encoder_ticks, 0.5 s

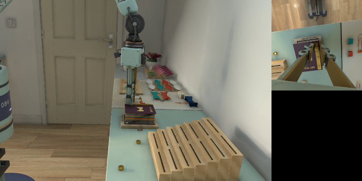R joints 3 41 113 0 26 -168, 734 -34 101, 0 0 -100, 24 97 0, 25. Torso joints 149. Base. Camera 701 -1068 466, 5 95 -30, 100 -3 6
2078,2510,3335,2043,2349,133,25,149,0,0,2048

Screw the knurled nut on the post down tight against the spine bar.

2078,2510,3335,2043,2349,139,0,149,0,0,2048
